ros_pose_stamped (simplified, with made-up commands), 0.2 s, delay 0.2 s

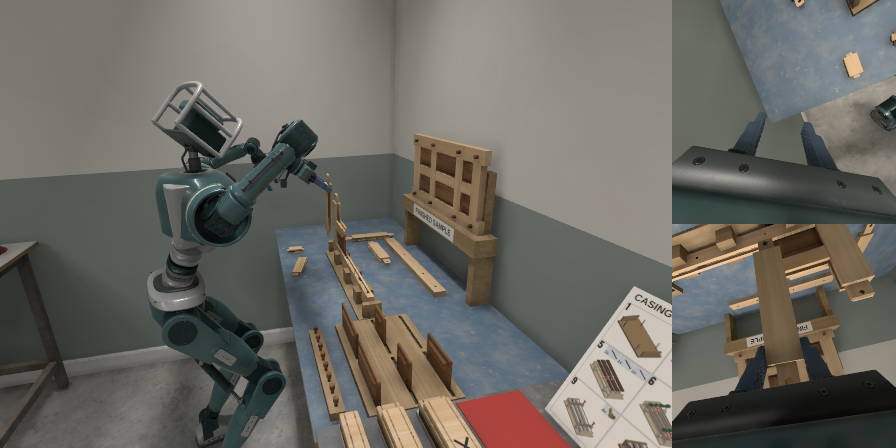R 463 -64 362, 75 -19 -63, 27 96 4, 45. L 407 399 288, 41 11 -90, -74 -55 -40, 50. Base. Camera -124 -1293 692, 43 84 -33, 89 -46 -3
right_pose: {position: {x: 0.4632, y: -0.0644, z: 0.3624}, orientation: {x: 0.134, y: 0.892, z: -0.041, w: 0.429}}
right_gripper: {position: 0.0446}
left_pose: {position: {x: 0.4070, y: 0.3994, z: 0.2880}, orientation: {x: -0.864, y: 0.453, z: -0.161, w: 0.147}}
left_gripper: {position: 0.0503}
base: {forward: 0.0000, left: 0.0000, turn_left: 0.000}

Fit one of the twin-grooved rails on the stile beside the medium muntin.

right_pose: {position: {x: 0.4762, y: -0.0646, z: 0.3596}, orientation: {x: 0.116, y: 0.892, z: -0.059, w: 0.434}}
right_gripper: {position: 0.0347}
left_pose: {position: {x: 0.4072, y: 0.3994, z: 0.2880}, orientation: {x: -0.864, y: 0.453, z: -0.161, w: 0.147}}
base: {forward: 0.0002, left: 0.0001, turn_left: 0.000}
